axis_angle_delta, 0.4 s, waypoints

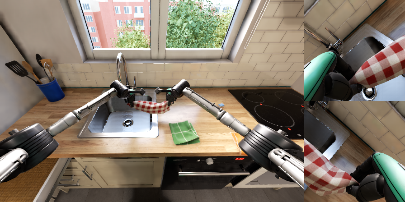R 645 -106 264, 8 0 -100, 99 8 8, 1, tips 16 34 125, 22 50 126, 4 49 126, -12 47 121, -27 56 108. L 640 121 260, 6 0 -100, -99 10 -7, 2, tips 15 -35 125, 19 -52 126, 5 -51 127, -13 -47 121, -27 -49 109. Base. Head 0 39. Camera 88 0 733, 77 0 -63, 0 -100 0

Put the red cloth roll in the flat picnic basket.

right position: 0.0 0.0 0.0; gripper: 0.0; thumb: 0.2 2.6 -1.0; index: -0.3 -1.4 -0.7; middle: 0.0 -0.9 -0.5; little: 0.0 0.0 0.0
left position: 0.0 0.0 0.0; gripper: 0.0; thumb: 0.3 -2.7 -1.1; index: 0.1 1.6 -0.6; middle: 0.0 1.0 -0.5; ring: 0.0 0.0 0.0; little: 0.0 0.0 0.0
base: -0.2 0.9 0.0
head: 0.1 0.1
